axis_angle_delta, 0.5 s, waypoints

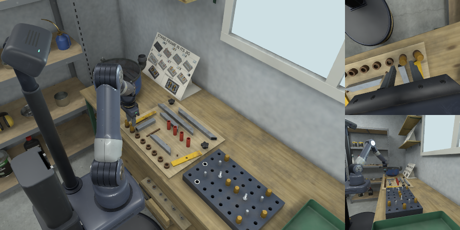R 363 326 91, 0 0 -100, -1 100 0, 38. Base. Camera -157 -660 1169, 46 56 -68, 78 -63 1

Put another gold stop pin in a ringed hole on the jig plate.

position: 0.0 0.1 -4.2
base: 0.0 0.0 0.0
